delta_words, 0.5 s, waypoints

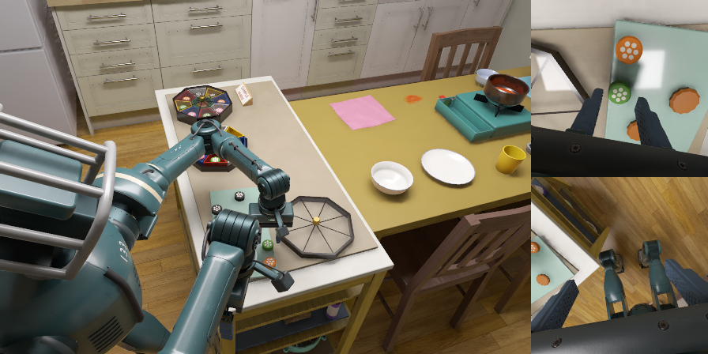R -20 684 368, 0 100 0, -18 0 -98, 110. L 54 878 664, 0 100 0, -100 0 -7, 41. Base. Camera 937, 4 70 72, 100 -5 0

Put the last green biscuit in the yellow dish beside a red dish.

L down 17 away 1 tipaway 0 B500500500
